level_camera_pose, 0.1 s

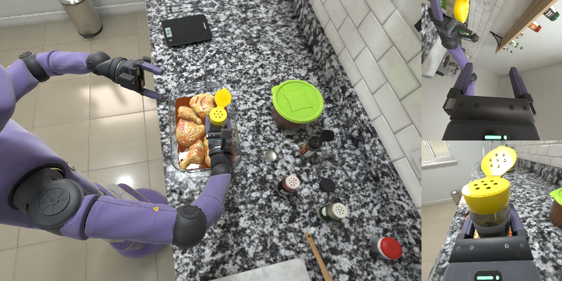R 30 651 357, -6 0 100, 100 -3 6, 53. L -129 500 376, 92 0 -38, 13 -94 31, 68. Camera 828, 1 92 40, 100 -1 0
R507663339494500600600497506053 L468625344592500462513406531068

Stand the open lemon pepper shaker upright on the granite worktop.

R508663339494500600600500506044 L468625344592500462513406532068
